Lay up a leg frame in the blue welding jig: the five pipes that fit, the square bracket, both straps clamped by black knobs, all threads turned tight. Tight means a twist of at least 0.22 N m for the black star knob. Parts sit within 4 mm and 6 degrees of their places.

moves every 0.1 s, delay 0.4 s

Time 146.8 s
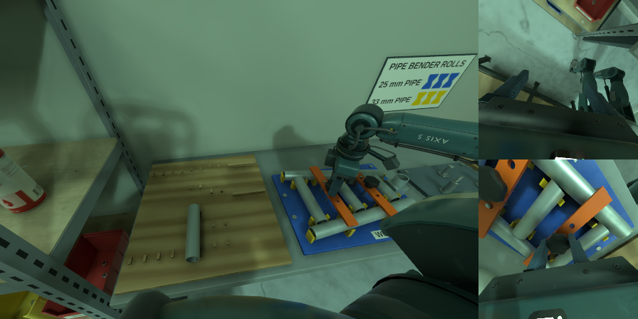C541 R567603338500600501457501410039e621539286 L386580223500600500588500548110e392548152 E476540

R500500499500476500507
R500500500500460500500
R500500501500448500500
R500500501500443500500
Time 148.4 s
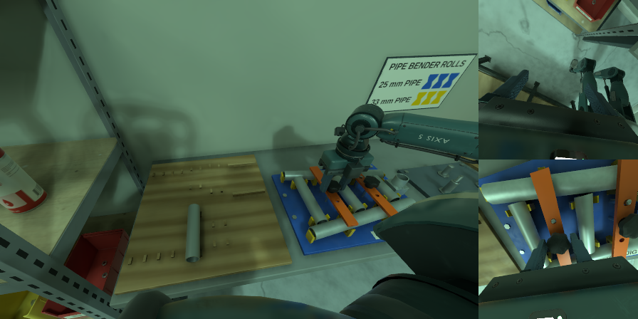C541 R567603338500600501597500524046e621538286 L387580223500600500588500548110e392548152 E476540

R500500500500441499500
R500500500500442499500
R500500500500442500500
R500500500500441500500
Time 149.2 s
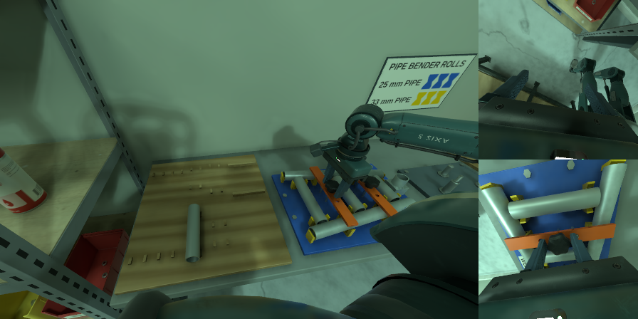C541 R567603338500600501466499594046e621538286 L387580223500600500588500548110e392548152 E476540

R500500500500441499500
R500500500500442499500
R500500500500444500500
R500500500500454500500
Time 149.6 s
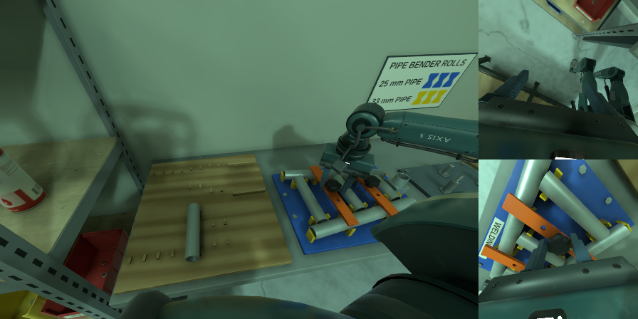C541 R567602338499600501408499538046e621538285 L387579223500600500588500548110e392548153 E476540

R500500500500468500489
R500500500500492500500
R500500500500516500500
R499500500500538500500
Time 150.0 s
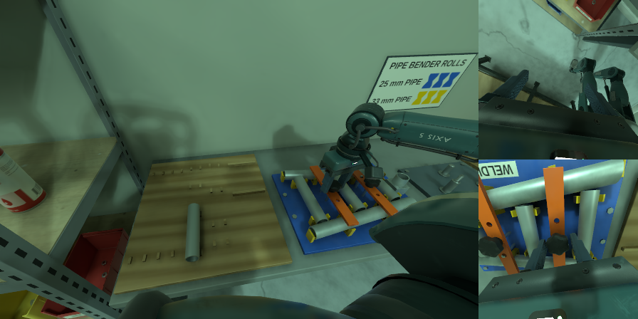C541 R567602338499600501409500460046e621538286 L387579223500600500588500548110e392548153 E476540

R499500500500551500500
R500500500500557501494
R500500500500558501500
R500500500500559500500
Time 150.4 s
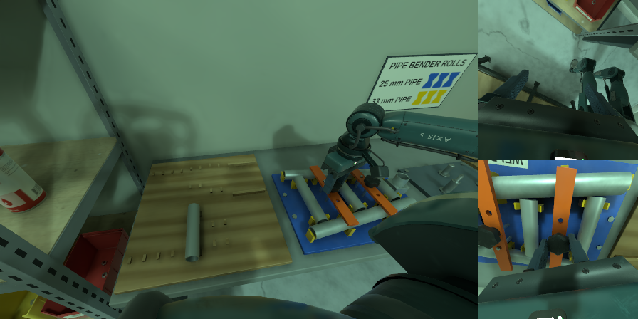C541 R567602338500600501409500459039e621538286 L387579223500600500588500548110e392548153 E476540

R500500500500559501500
R500500500500559501500
R500500500500559501500
R500500500500558501500
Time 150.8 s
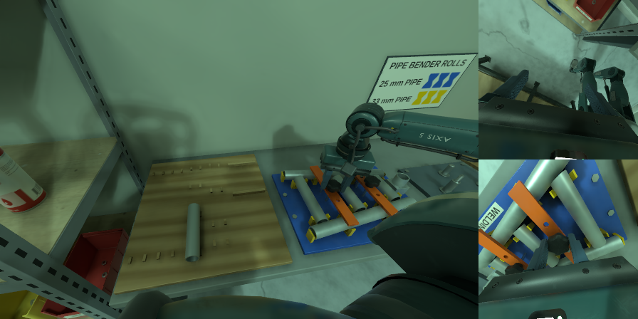C541 R567603338500600501407500537039e621538286 L387579223500600500588500548110e392548153 E476540

R500500500500558501500
R500500500501559501500
R500500500501559500500
R500500499501559500500e501503499 Le501500500
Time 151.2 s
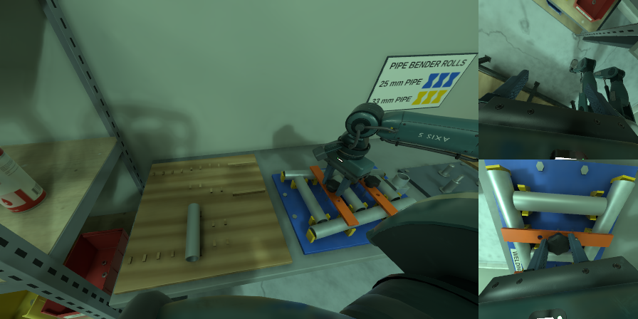C541 R567603338500600500466500594039e621538286 L387579223500600500588500548110e392548152 E476540

R500500499501558500500
R500500499500558500500
R500500499500558500500
R500500499500559500500
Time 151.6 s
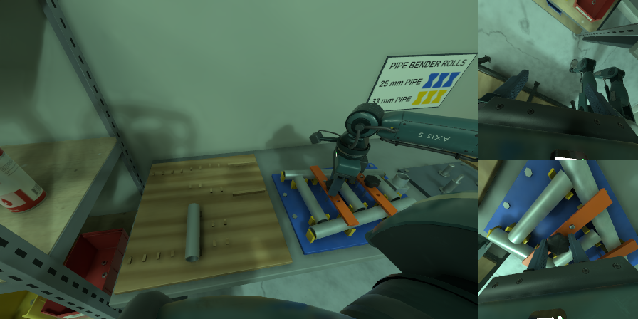C541 R567603338500600500547500588039e621537286 L386579223500600500588500548110e392548152 E476540

R500500499500559500500
R500500499500559500500
R500500499500558500500
R500500499501558500500
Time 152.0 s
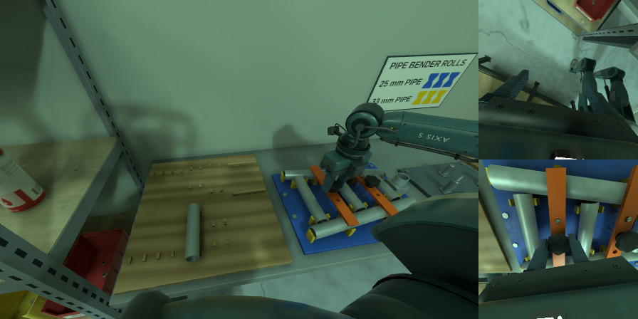C541 R567603338500600500597500525039e621538286 L387579223500600500588500548110e392548152 E476540

R499500499501559500500
R499500499500559501500
R499500499500558501500
R499500499500558501500
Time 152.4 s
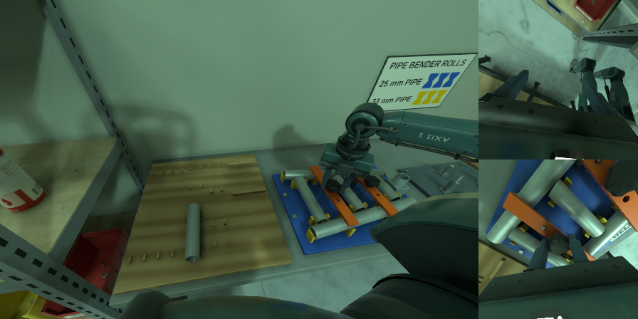C541 R567603338500600500583500445039e621538286 L387579223500600500588500548110e392548152 E476540

R499500499500556501500
R499500499501546501500
R499500500501533501500
R499500500500518500500
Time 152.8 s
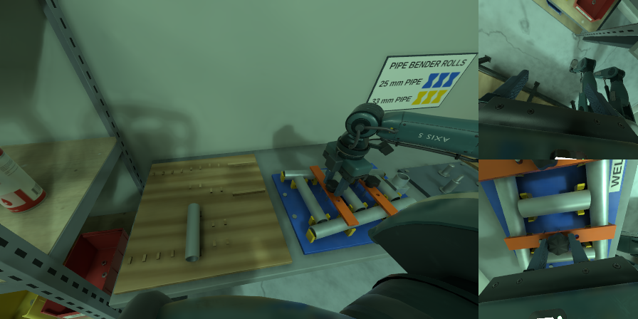C541 R567603338500600500515500401039e621538286 L386579223500600500588500548110e392548152 E476540

hold
hold
hold
R499500500500489500510
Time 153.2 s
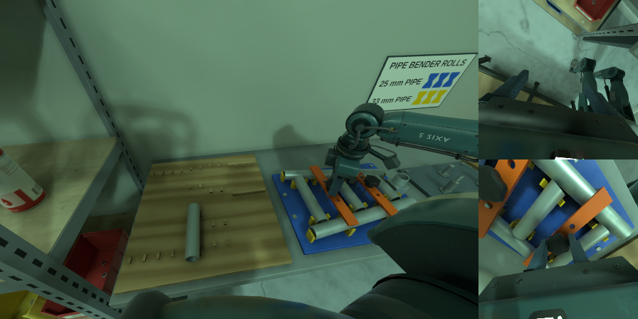C541 R567603338500600500457500410039e621538286 L386579223500600500588500548110e392548153 E476540

R499500500500476500507
R499500500500460500500
R499500500500449500500
R500500500500442500500
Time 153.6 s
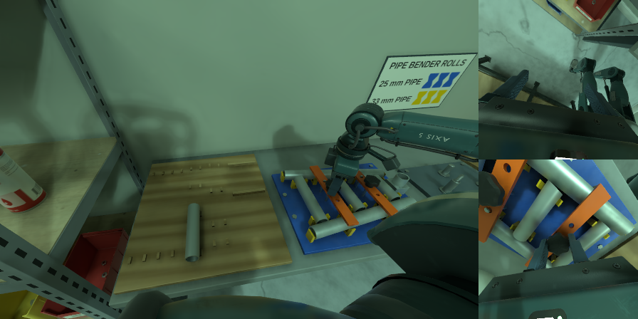C541 R567603338500600500456500410039e621538286 L386579223500600500588500548110e392548153 E476540

R500500500500441500500
R501500500501442500500
R500500500501442500500
R500500500500442499500
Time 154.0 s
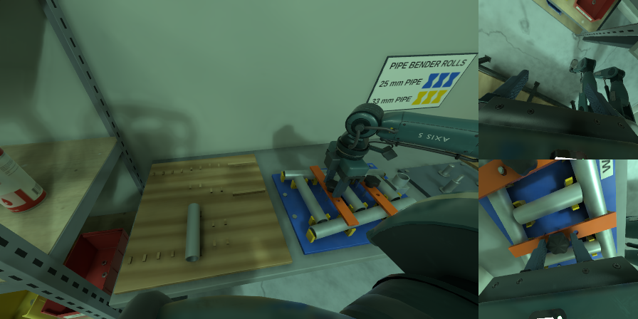C541 R567603338500600500514500401046e621538286 L387579223500600500588500548110e392548153 E476540

R500500500500441499500
R500500500500441500500
R500500500500442500500
R500500500500442500500
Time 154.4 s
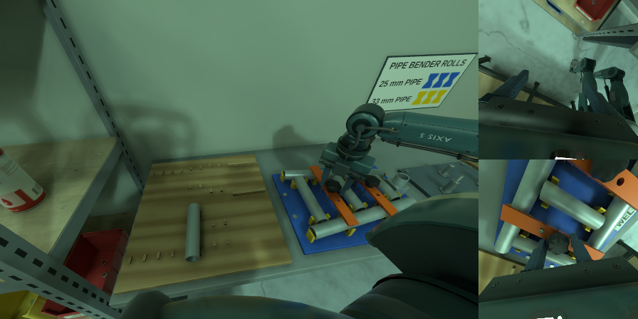C541 R567603338499600501583501444046e621537286 L386579223500600500588500548110e392548153 E476540

R500500500500441500500
R500500500500441500500
R500500500500442500500
R500500500500442500500
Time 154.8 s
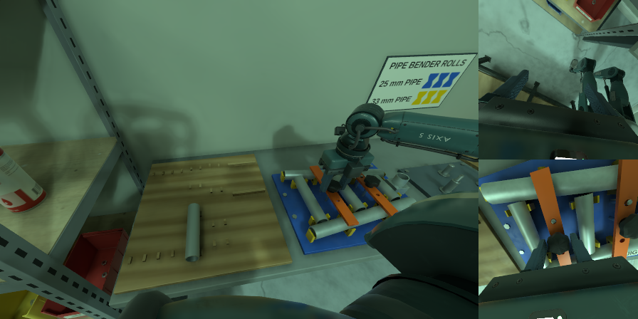C541 R567603338500600501597500524046e621537286 L386579223500600500588500548110e392548153 E476540

R500500500500441499500
R500500500501441499500
R500500500500442500500
R500500500500442500500
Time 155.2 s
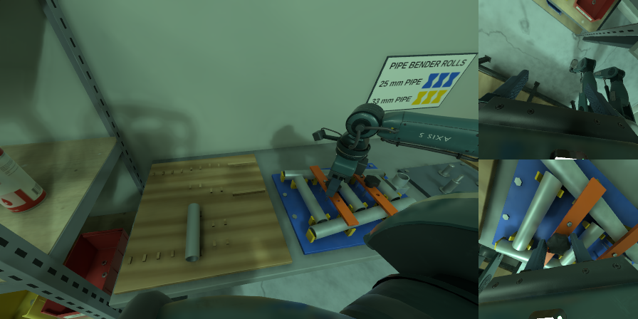C541 R567603338499600500547500588046e621537286 L387579223500600500588500548110e392548153 E476540

R500500500500442500500
R500500500500441500500
R500500500500441499500e501504501
R500500500500442499500
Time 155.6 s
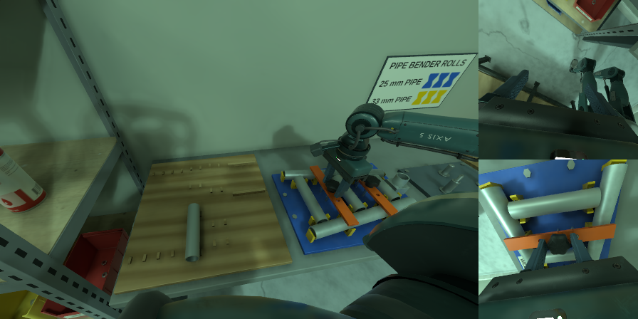C541 R567603338500600501466499594046e621537286 L387579223500600500588500548110e392548153 E476540

R500500500500442500500
R500500500500442500500
R500500500500443500500
R500500500500454499500
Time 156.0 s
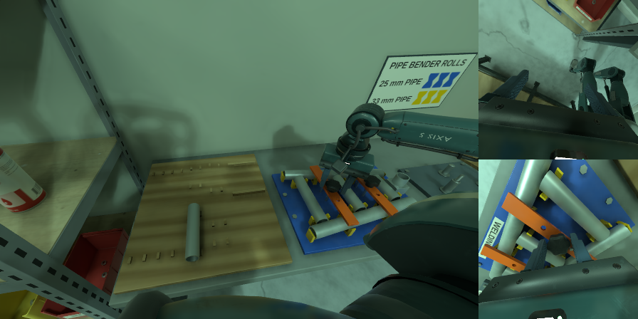C541 R567602338500600501407499538046e621537286 L387579223500600500588500548110e392548153 E476540

R500500500500469499489
R500500500500493500500
R500500500500516500500
R499500500500538501500
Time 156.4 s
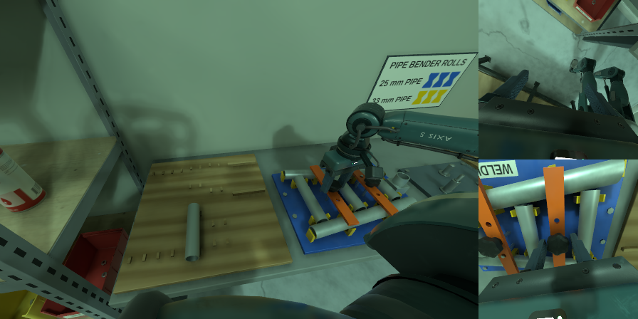C541 R567602338499600501409500459046e621537286 L386579223500600500588500548110e392548153 E476540

R499500500500551501500
R500500500500557501492
R500500500500558501500
R500500500500559501500
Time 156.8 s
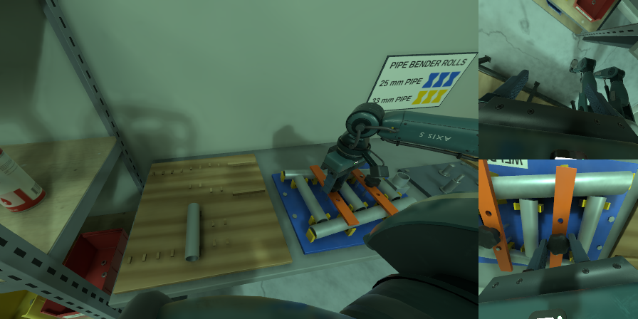C541 R567602338500600501409500459040e621537286 L386579223500600500588500548110e392548153 E476540

R500500500500559501500
R500500500500558501500
R500500500500559501500
R500500500501559501500
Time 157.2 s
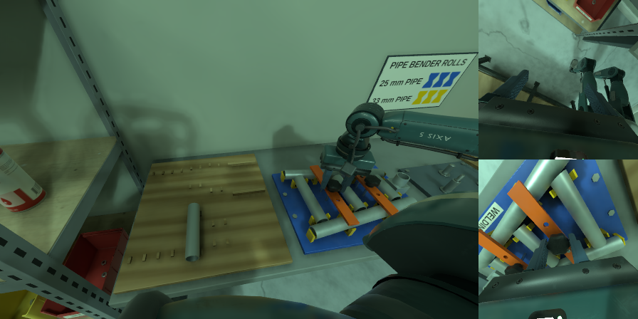C541 R567602338500600501407500537040e621537286 L387579223500600500588500548110e392548153 E476540

R500500500501559501500
R500500500501558500500
R500500500501559500500
R500500499501559500500
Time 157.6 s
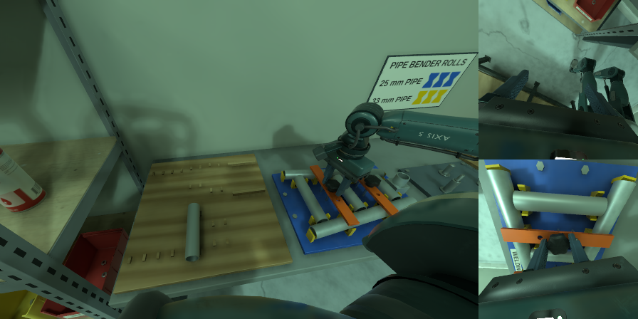C541 R567602338500600500466500594040e621537286 L387579223500600500588500548110e392548153 E476540

R500500499501558500500
R500500499501558500500
R500500499500558500500e501503499 Le501500500
R500500499500559500500
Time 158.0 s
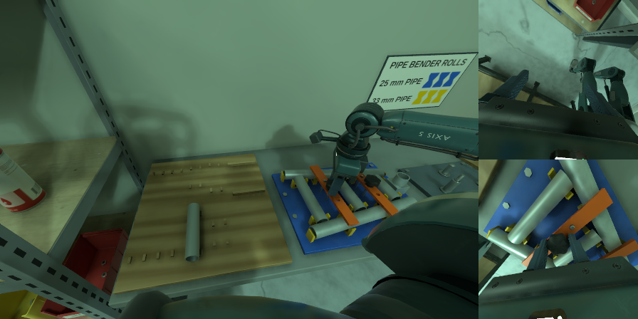C541 R567603338500600500547500588040e621537286 L386579223500600500588500548110e392548153 E476540

R500500499500559500500
R500500499500558500500
R500500499500558501500
R499500499500559501500
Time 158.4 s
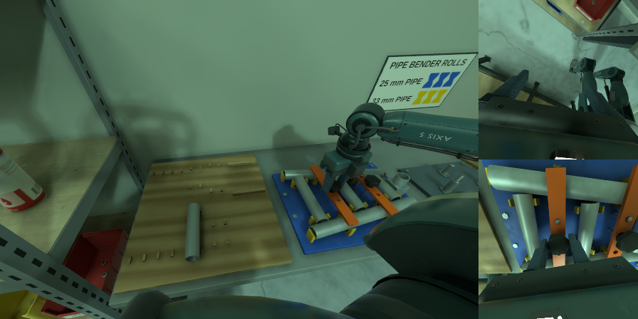C541 R567603338500600501597500525040e621537286 L387579223500600500588500548110e392548153 E476540

R499500499500559501500
R499500499500558501500
R499500499500558501500
R499500499500559501500
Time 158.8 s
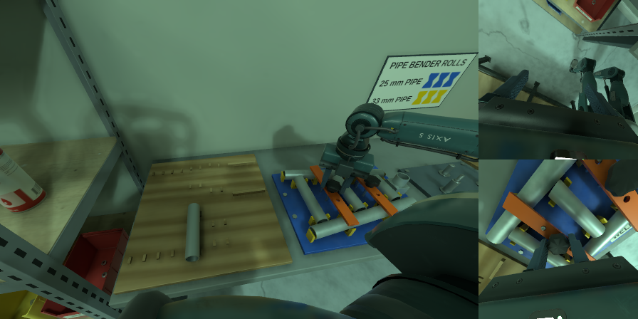C541 R567603338500600501583500445040e621537286 L387579223500600500588500548110e392549153 E476540

R499500499501557501500
R499500499501546501500
R499500500501532501500
R499500500500518500500
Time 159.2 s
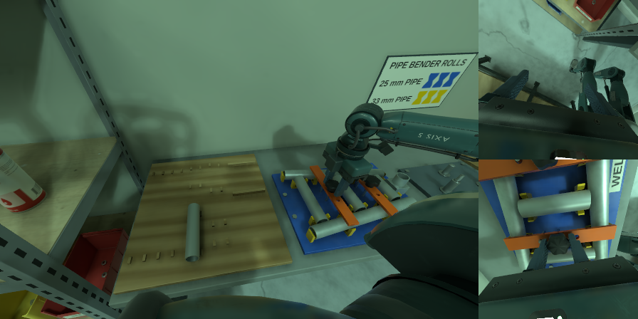C541 R567603338500600500515500401040e621537286 L386579223500600500588500548110e392549153 E476540

hold
hold
hold
R499500500500488500510
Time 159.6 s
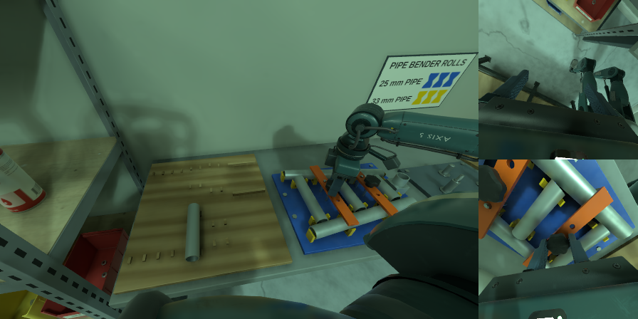C541 R567603338500600501457500410040e621537286 L386579223500600500588500548110e392548153 E476540

R499500500500474500506
R500500500500459500500
R500500500500448500500
R500500500500443500500
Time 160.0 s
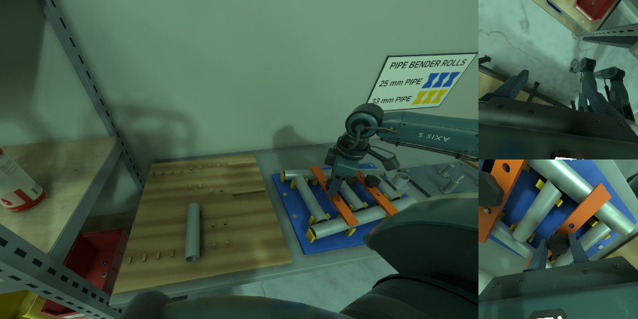C541 R567603338500600500456500410040e621537286 L386579223500600500588500548110e392549153 E476540

R500500500501442500500
R500500500501441500500
R501500500500441499500
R500500500500441499500
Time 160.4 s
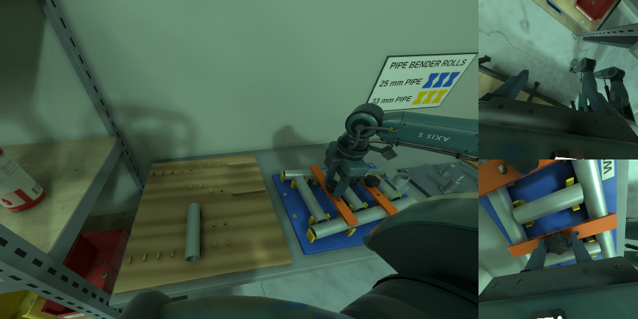C541 R567603338500600500516500401046e621537286 L386579223500600500588500548110e392549153 E476540

R500500500500442500500
R500500500500442500500
R500500500500442500500e501503500
R500500500500441500500
